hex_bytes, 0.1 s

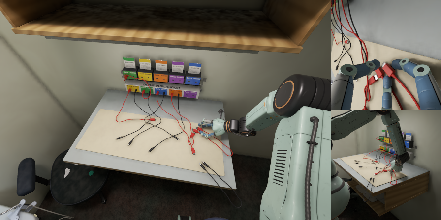R 222 702 454, -65 64 40, 55 77 -33, 30, tips 0 -21 147, 18 11 147, -21 16 148. Base. Head 8 50. Camera 1554, 0 77 64, 100 0 0

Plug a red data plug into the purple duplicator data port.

7F47FD800800800800CD68008008008008008008037E57FC800800800800800
